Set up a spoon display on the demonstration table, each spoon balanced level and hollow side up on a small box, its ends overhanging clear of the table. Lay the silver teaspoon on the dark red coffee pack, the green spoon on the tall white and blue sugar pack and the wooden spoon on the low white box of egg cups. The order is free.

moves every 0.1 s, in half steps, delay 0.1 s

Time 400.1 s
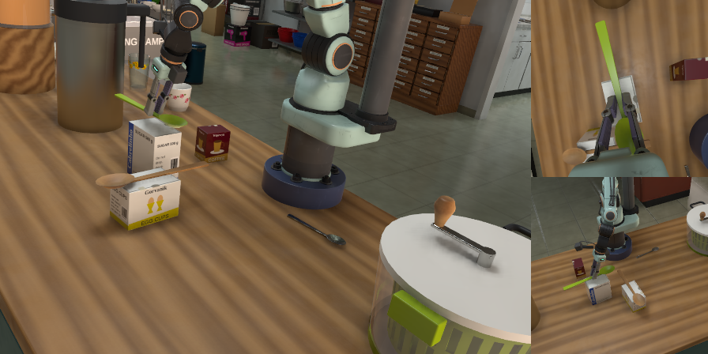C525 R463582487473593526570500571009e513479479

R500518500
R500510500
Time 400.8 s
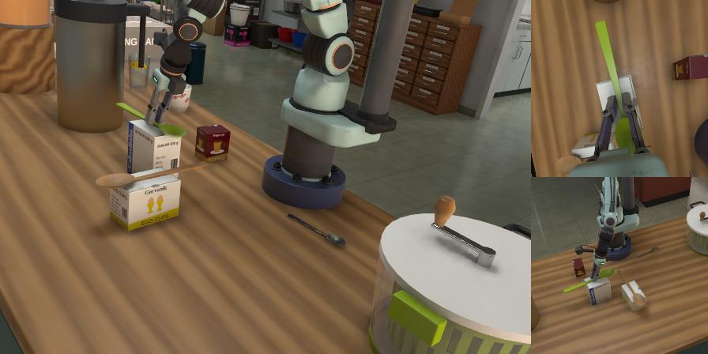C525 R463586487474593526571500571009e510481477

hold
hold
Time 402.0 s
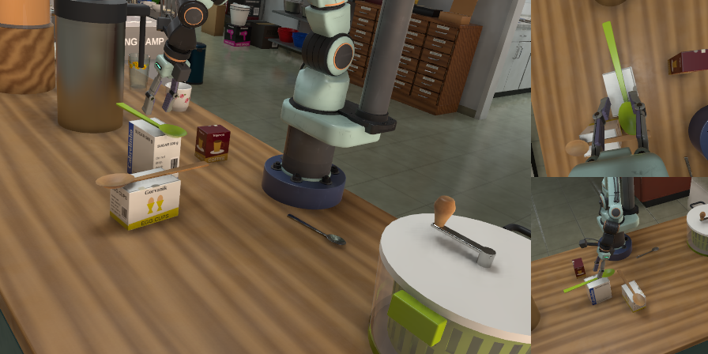C525 R466577481473593527571500571031e517478479

R588482383502498501500
R600496386501498503500
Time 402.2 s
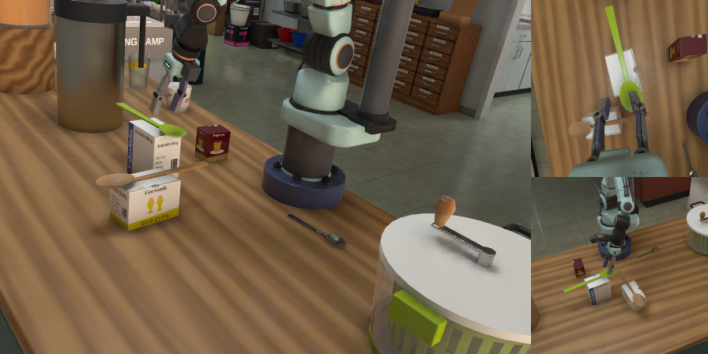C525 R471575472473592527570500571031e521476479

R611506396501498503500
R619512408
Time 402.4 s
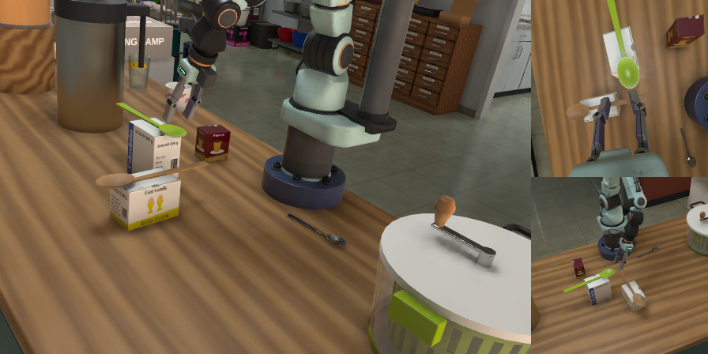C525 R479574463472592527570500572031e524476477

R628518421502498501500
R634522432502498501500
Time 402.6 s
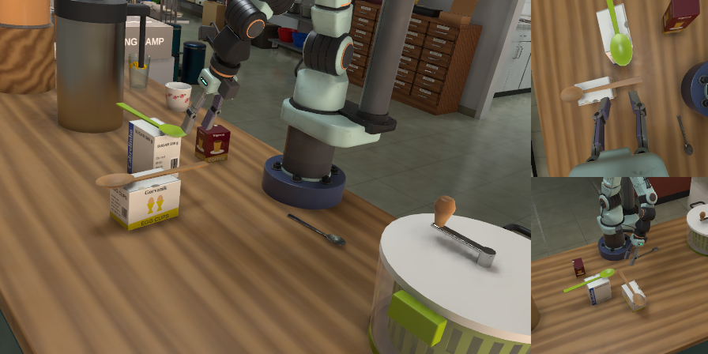C525 R489575455471592527570500572031e527476475

R641528448502498501500
R643534462502498501500
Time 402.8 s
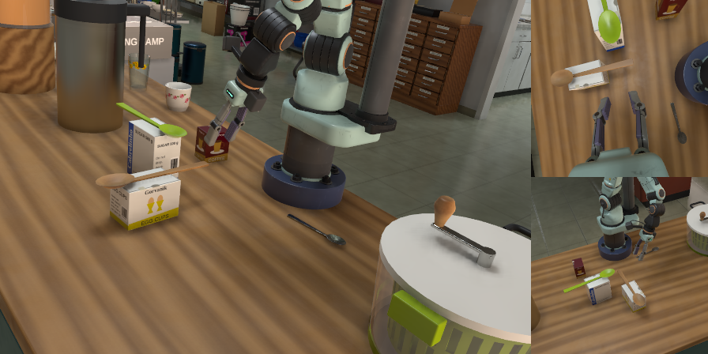C525 R499577450471591528569500572031e529477472

R645540478502498501500
R644546495502498501500
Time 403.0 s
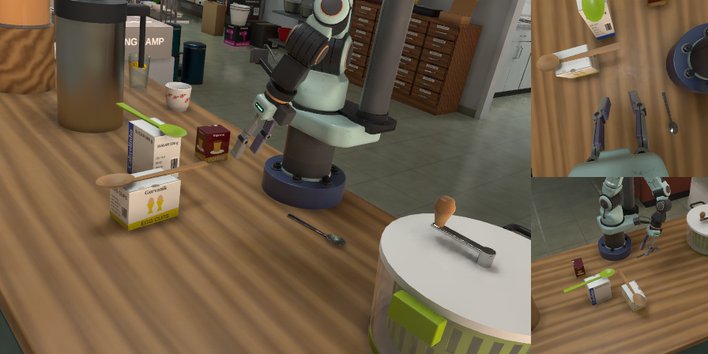C525 R511580447470591528568500573031e532478469

R641554511502498501500
R635562526501498503500
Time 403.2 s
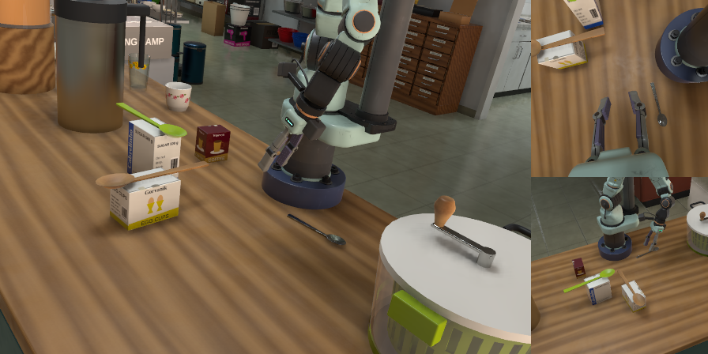C525 R522583446469591528568500573031e534479465

R619572537
R600578541502498501500
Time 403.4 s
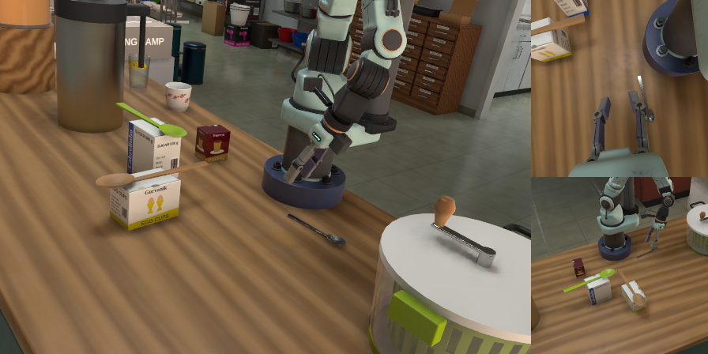C525 R533588448468590529567500574031e537481460

R572576536
R546566524
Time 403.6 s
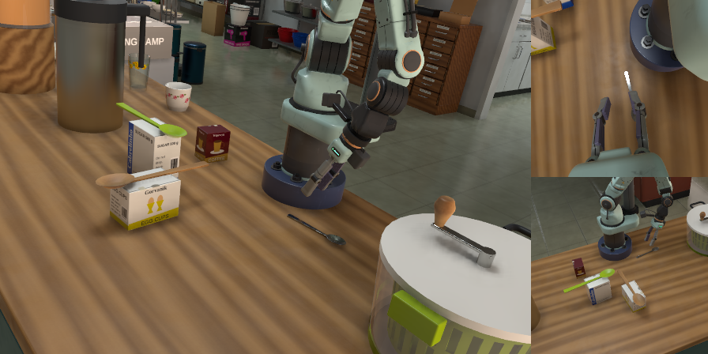C525 R541595451468590529567500574031e541485454

R522544514
R510524507500500500500
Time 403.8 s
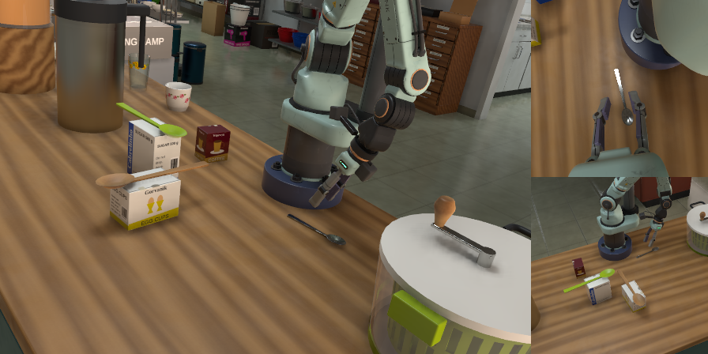C525 R544600453468590529567500574031e544490448

hold
hold
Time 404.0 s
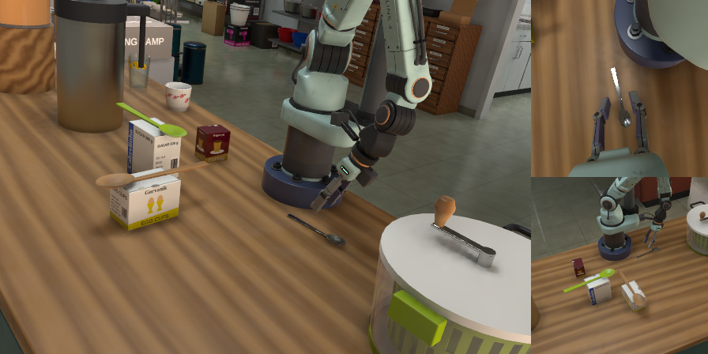C525 R545602454468590529567500575031e545492445

hold
hold
R496516494
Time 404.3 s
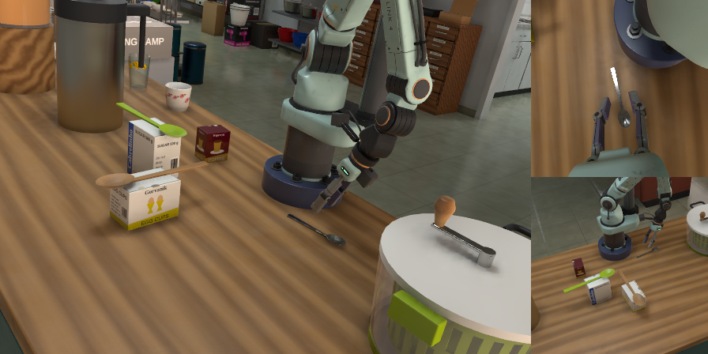C525 R545602454467590529567500575031e545492445

R495532491
R494548489500502500500
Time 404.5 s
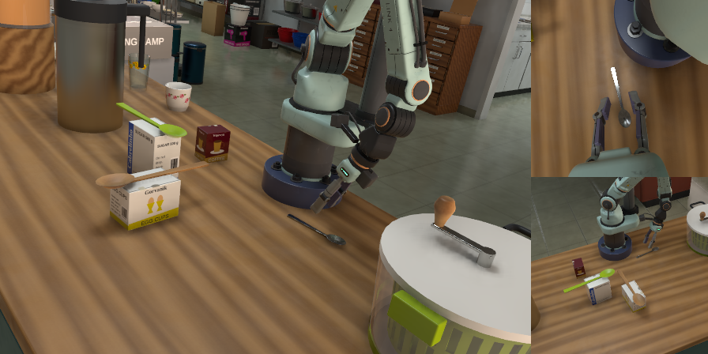C525 R545603454468590529567500575031e545493445

R495552491
R496546494
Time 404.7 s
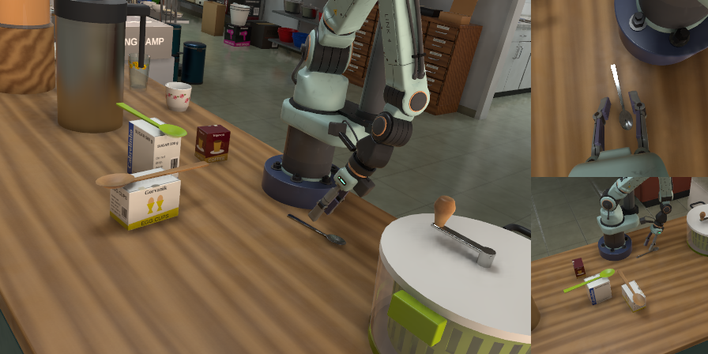C525 R544607453468590529567500574031e545496441

R499536497
R501524498
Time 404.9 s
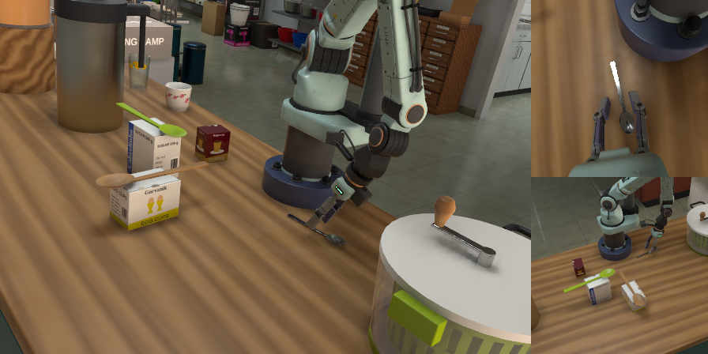C525 R544611452468590529567500574031e546500438

R500516500
hold
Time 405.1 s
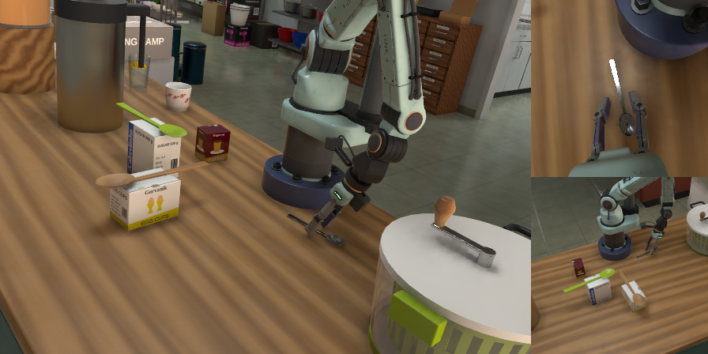C525 R544613452468590529567500574031e546502436

hold
R500502500
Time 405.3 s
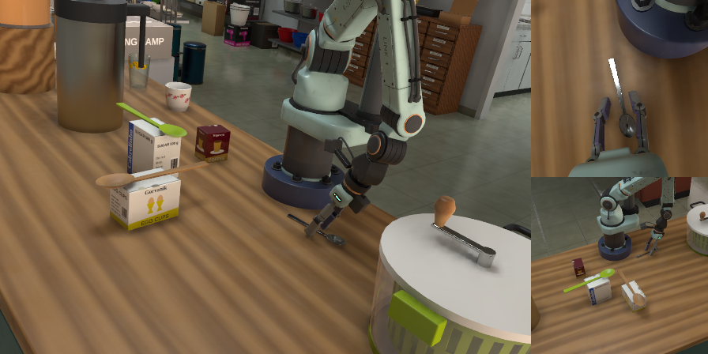C525 R544613452468590529567500574031e546503436

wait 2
R500502500500500500490
R500502500500500500490
R500502500500500500490
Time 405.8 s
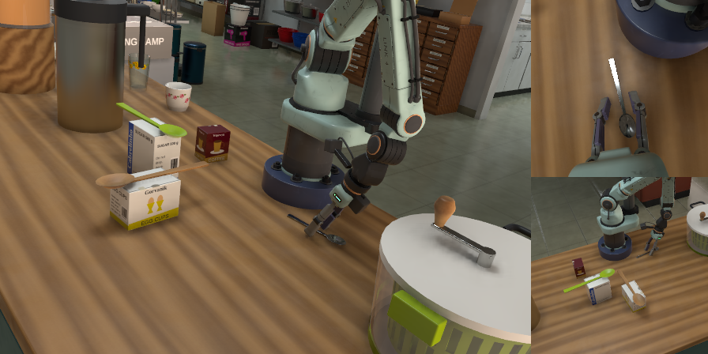C525 R544613452468590529567500574031e546503436

hold
R500502500500500500490
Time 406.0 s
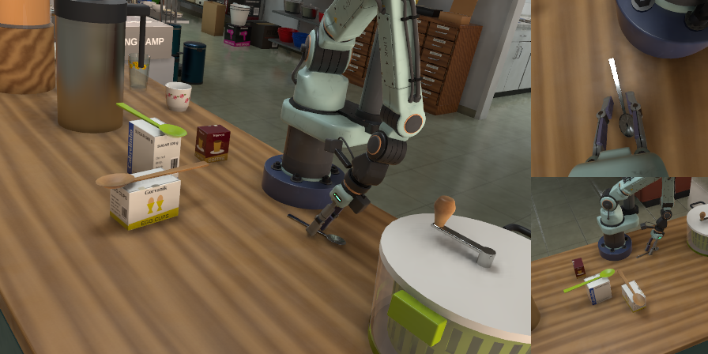C525 R544613452468590529567500574022e546503436

R500502500500500500490
R500502500500500500490
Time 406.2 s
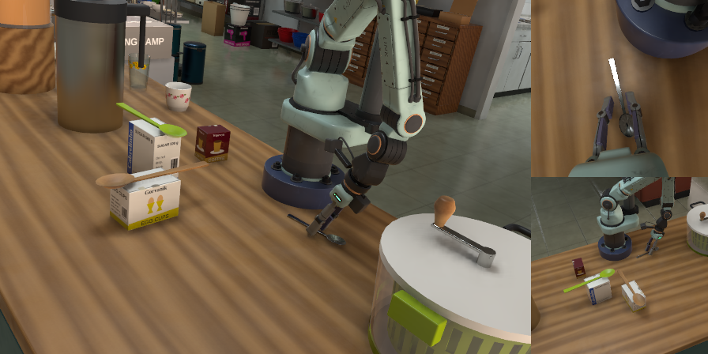C525 R544613452468590529567500574017e546503436

R499502502500500500488
hold
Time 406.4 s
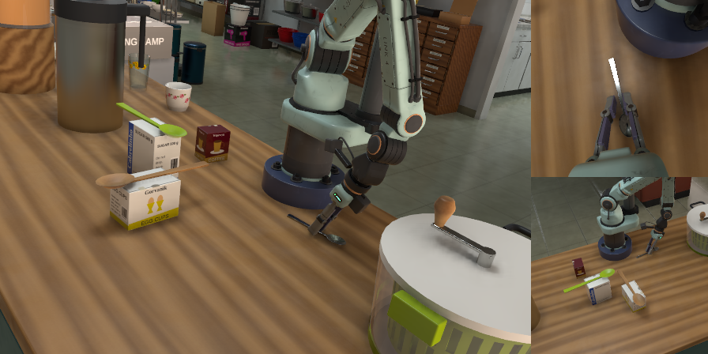C525 R544613452468590529567500574010e546503436

hold
hold
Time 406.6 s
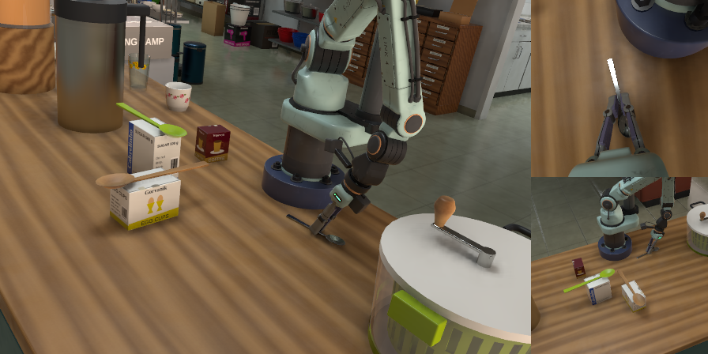C525 R544613452468590529567500574005e546503436

hold
R500482500
R496458500500502500500
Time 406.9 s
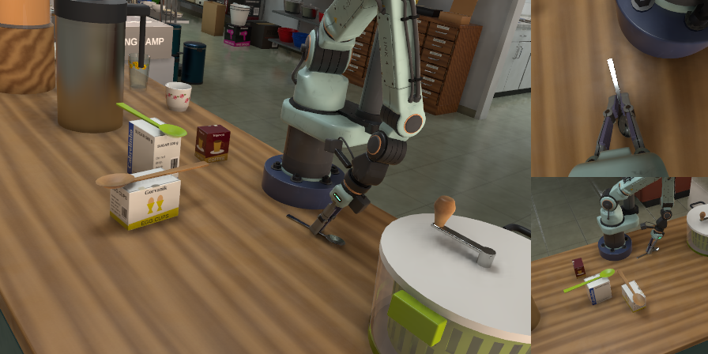C525 R544613452468590529567500574005e546503436

R482424496500510500500
R462404492500520500500
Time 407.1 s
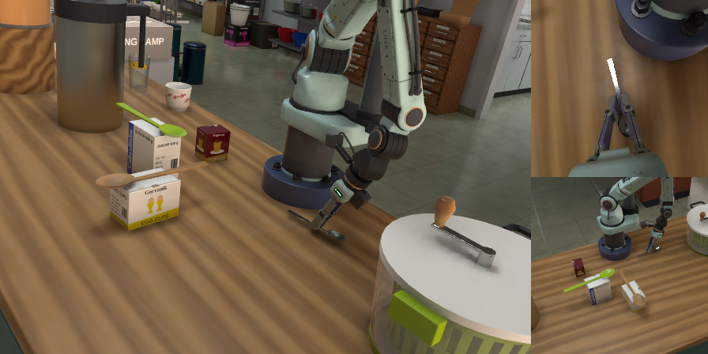C525 R544610452468590529568500574005e546501437

R434398491500534500500
R411404494502544501500
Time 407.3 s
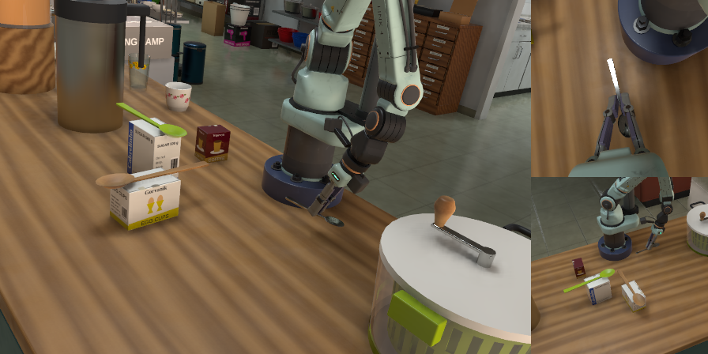C525 R541602451470590531572500570005e543494443

R389416504502548501500
R377426516502550501500
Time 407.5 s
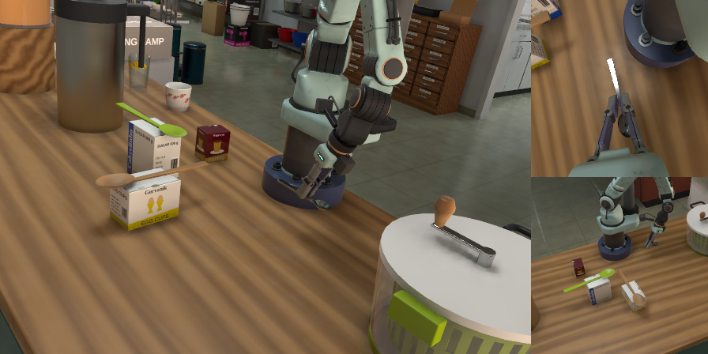C525 R534594451474590535580500560005e537487451

R368438532500548500500
R368448547500546500500
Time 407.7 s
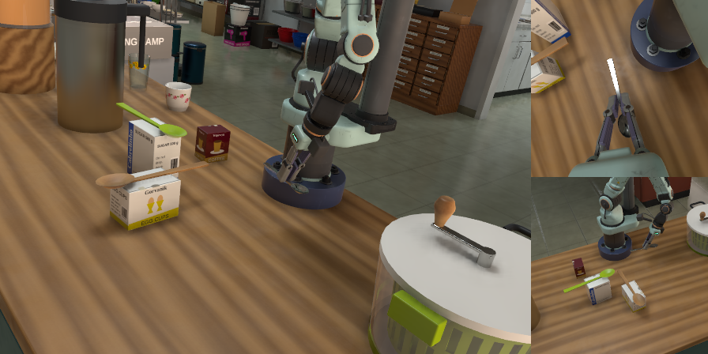C525 R524588452479590538587500549005e533483458

R372456564500544500500
R378464580499542502500
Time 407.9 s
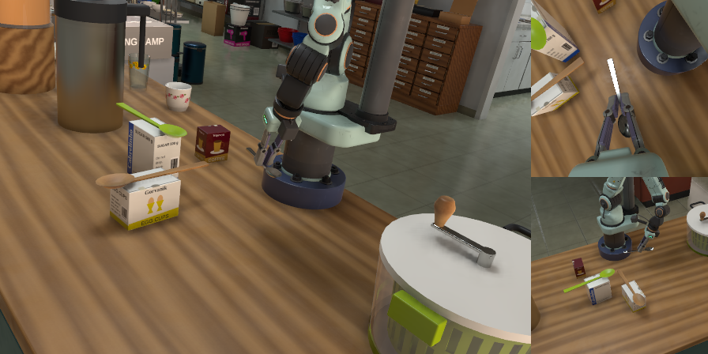C525 R513584456484590540593499537005e529480464

R388470597501540503500
R397476610502540501500
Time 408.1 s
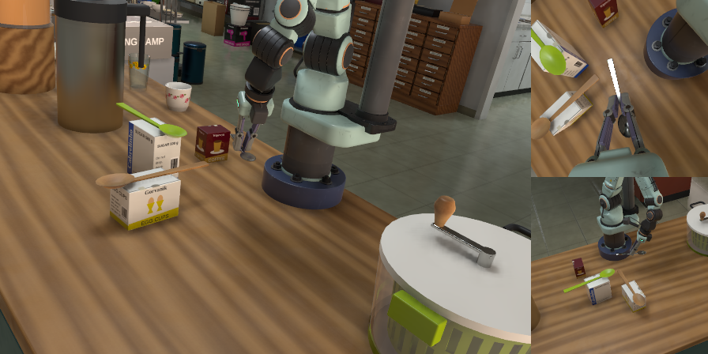C525 R503581462489590542597500526005e526478469

R411482623502540501500
R427486632500540500500
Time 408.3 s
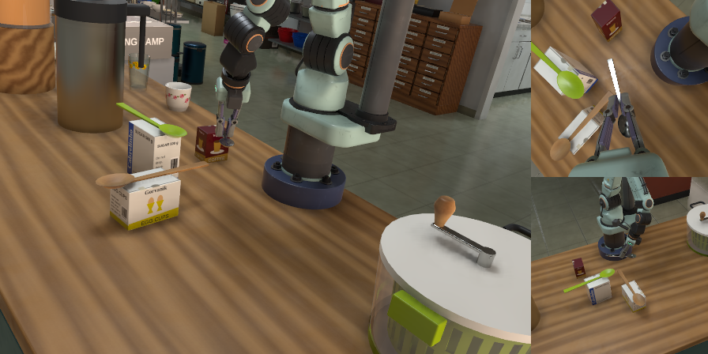C525 R495580471494590543599500515005e524477473

R445492642500540500500
R460498646502540501500
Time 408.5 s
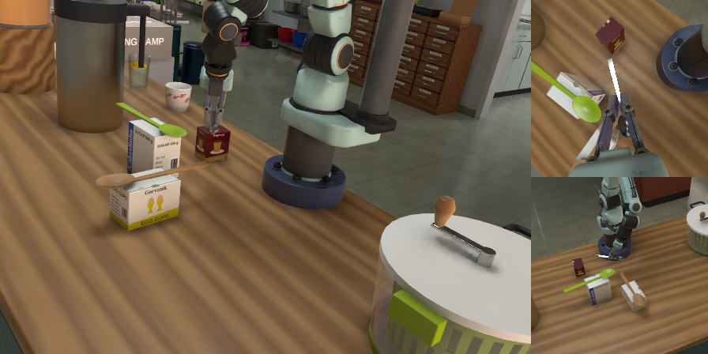C525 R489578481499590543600499504005e522477476

R478506650502544501500
R492516649502546501500
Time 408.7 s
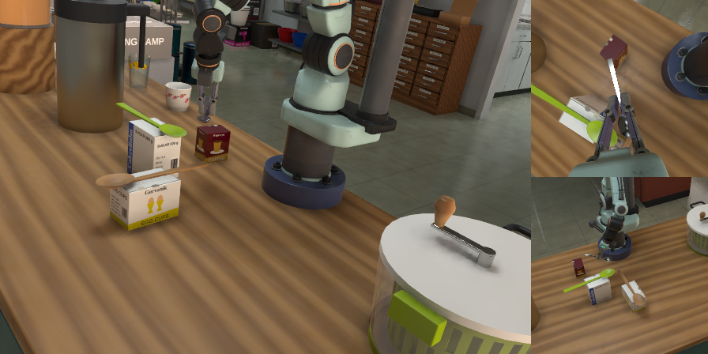C525 R486578493504590543600500493005e520477480

R508528641502550501500
R519542626502548501500
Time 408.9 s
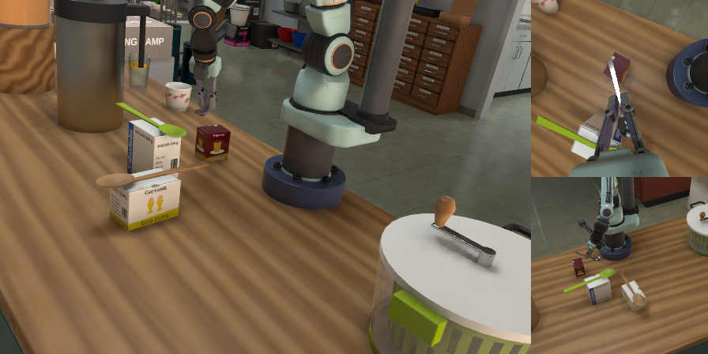C525 R485580505509590543598500480005e517477482

R520562594500538500500
R516574559500526500500
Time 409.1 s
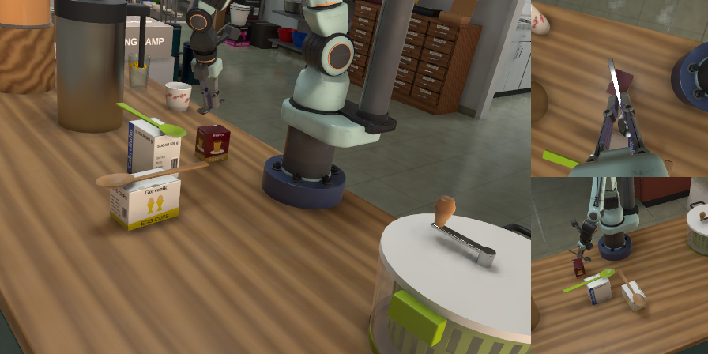C525 R487583515515590541594500467005e512478484

R509570530
R504556511
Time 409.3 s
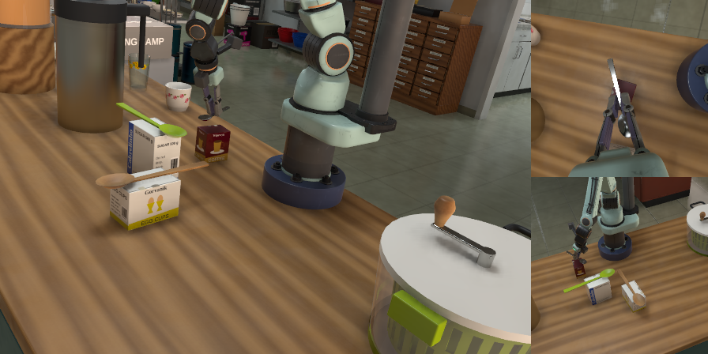C525 R488589519518590540592499460005e505482485

R501536503
R500522500
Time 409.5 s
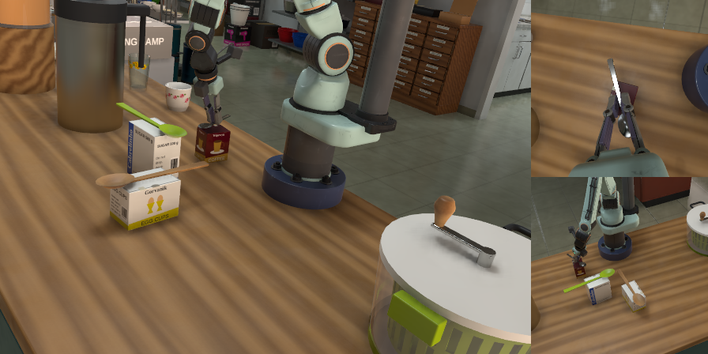C525 R488594520519590540591500459005e499485484

hold
hold
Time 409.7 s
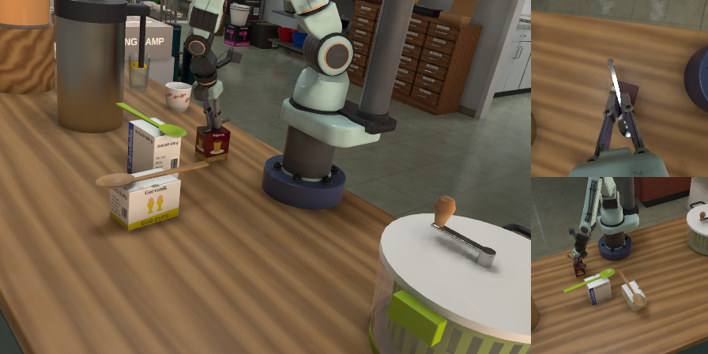C525 R488595520518590540591500459005e497487484

R500502500
hold
hold
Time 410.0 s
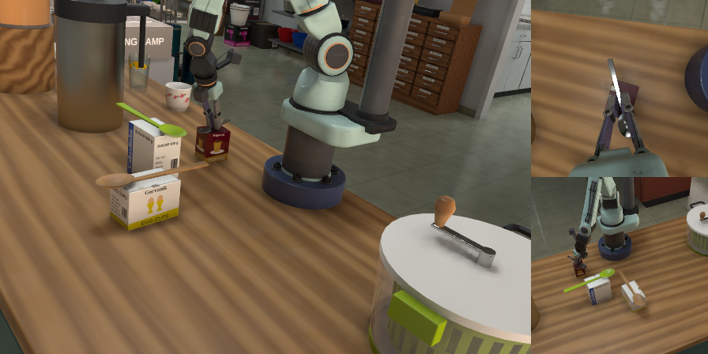C525 R488596520518590540591500459005e497487484

R500500500500500500525
hold
hold
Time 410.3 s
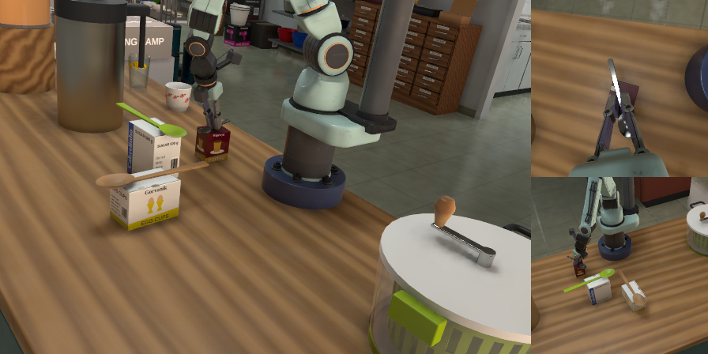C525 R488596520518590540591500459005e497487484

hold
hold
